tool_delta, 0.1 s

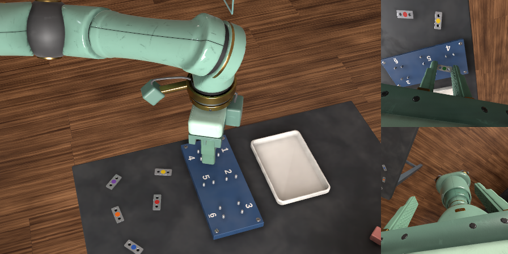R -280 419 143, 0 100 0, -48 0 -88, 110. L 26 648 508, 1 100 0, 19 0 98, 28. Camera 695, -1 76 65, 100 1 0

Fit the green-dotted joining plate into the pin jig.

R500500500 L499493500500500518495
